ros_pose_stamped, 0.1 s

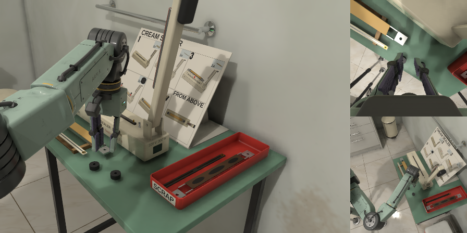R 553 -295 72, -1 7 -100, 19 -98 -7, 27. Base. Camera 11 -690 477, 83 33 -44, 39 -92 5
pose: {position: {x: 0.5534, y: -0.2946, z: 0.0717}, orientation: {x: -0.995, y: -0.095, z: 0.003, w: 0.035}}
gripper: {position: 0.0272}
base: {forward: 0.0000, left: 0.0000, turn_left: 0.000}

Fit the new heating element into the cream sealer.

pose: {position: {x: 0.5656, y: -0.2419, z: 0.0686}, orientation: {x: -0.960, y: -0.279, z: 0.002, w: 0.011}}
base: {forward: -0.0001, left: 0.0000, turn_left: 0.000}
